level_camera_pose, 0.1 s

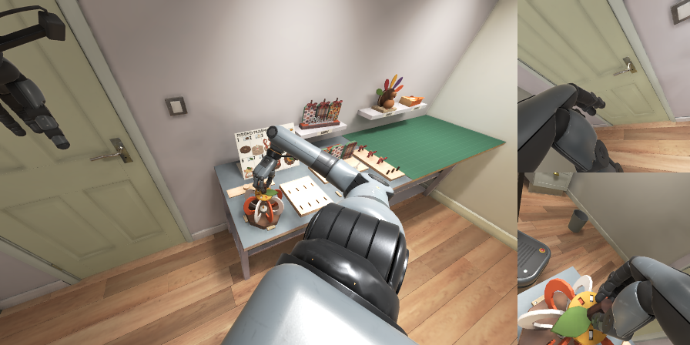R 26 534 528, 0 100 1, -75 0 -66, 15, tips 16 31 123, 25 62 125, 6 63 124, -13 40 63. L -390 154 295, 0 100 0, 81 0 -59, 96, tips 17 13 122, 29 -106 123, 6 -107 125, -18 -107 121. Camera 725, 0 65 76, 100 0 0
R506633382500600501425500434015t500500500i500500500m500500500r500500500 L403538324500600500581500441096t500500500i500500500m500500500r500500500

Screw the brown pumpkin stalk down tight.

R506634382500600501405500467000t502514496i499492497m500494497r500500497
